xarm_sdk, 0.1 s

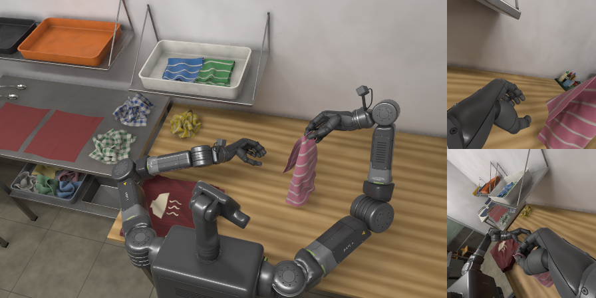R 478 -216 391, -66 66 -36, 75 58 -31, 0, tips 15 44 122, 21 56 125, 4 55 125, -12 52 122, -28 54 109. L 511 -48 192, -4 -87 -50, -100 4 0, 35, tips 15 -22 124, 21 -72 125, 4 -72 125, -13 -72 122, -28 -74 110. Base. Camera -298 -257 1293, 58 25 -78, 27 -96 -10
right.set_servo_cartesian([477.8, -215.8, 391.4, -139.3, -62.0, 90.5])
right.set_gripper_position(0)
right.move_thumb(15.4, 43.8, 121.6)
right.move_index(21.2, 55.5, 124.6)
right.move_middle(4.0, 55.4, 124.6)
right.move_ring(-12.5, 51.8, 121.7)
right.move_little(-28.0, 53.5, 109.3)
left.set_servo_cartesian([511.4, -48.3, 192.3, 179.6, -60.2, -92.0])
left.set_gripper_position(308)
left.move_thumb(15.3, -22.2, 124.1)
left.move_index(20.9, -71.9, 125.2)
left.move_middle(3.8, -72.0, 125.2)
left.move_ring(-12.9, -72.1, 122.0)
left.move_little(-28.0, -73.8, 109.5)
base.move(0.0, 0.0, 0.0)

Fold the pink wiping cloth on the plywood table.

right.set_servo_cartesian([477.8, -215.9, 391.5, -139.3, -62.0, 90.5])
right.move_thumb(17.5, 57.0, 115.8)
right.move_index(20.3, 45.5, 120.7)
right.move_middle(4.8, 52.4, 122.5)
right.move_ring(-12.5, 51.7, 121.8)
right.move_little(-27.9, 53.5, 109.3)
left.set_servo_cartesian([493.4, -61.1, 191.2, 179.7, -60.6, -85.0])
left.set_gripper_position(302)
left.move_thumb(14.7, -22.2, 124.2)
left.move_index(20.9, -71.5, 125.2)
left.move_middle(3.8, -71.2, 125.1)
left.move_ring(-12.9, -71.4, 121.9)
left.move_little(-27.9, -74.0, 109.5)
